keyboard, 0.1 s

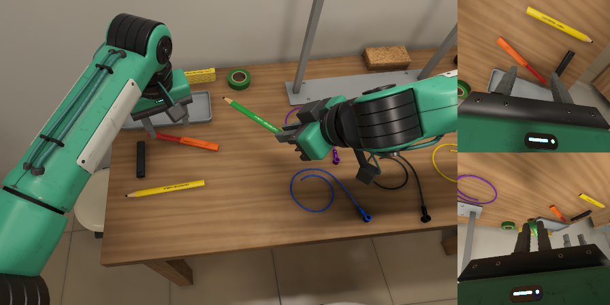R 98 489 318, -48 77 41, -64 0 -77, 13. L -136 506 352, 0 100 0, -93 0 -37, 60. Camera 617, -2 87 49, 100 2 0

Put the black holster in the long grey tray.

R> x13 L> a19 f9 s4 e3
